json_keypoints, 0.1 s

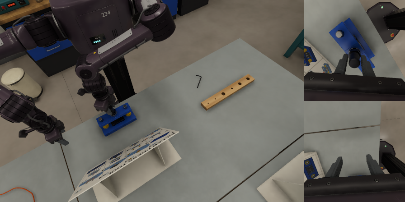R 360 -368 122, 0 0 -100, -100 -8 0, 60. L 339 -118 147, 1 0 -100, -81 58 0, 33. Base. Camera 817 -53 856, -51 16 -85, 43 90 -9
{"right": {"points": [359.5, -368.1, 242.5, 399.3, -364.5, 122.5, 319.7, -371.2, 122.4]}, "left": {"points": [338.7, -117.9, 267.1, 318.1, -102.2, 147.0, 360.7, -132.9, 147.2]}, "base": [0.0, 0.0, 0.000]}

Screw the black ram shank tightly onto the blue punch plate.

{"right": {"points": [359.7, -367.9, 242.4, 399.5, -364.3, 122.4, 319.9, -371.0, 122.4]}, "left": {"points": [338.8, -118.0, 267.4, 313.3, -112.8, 147.4, 365.0, -121.7, 147.5]}, "base": [0.0, -0.1, 0.000]}
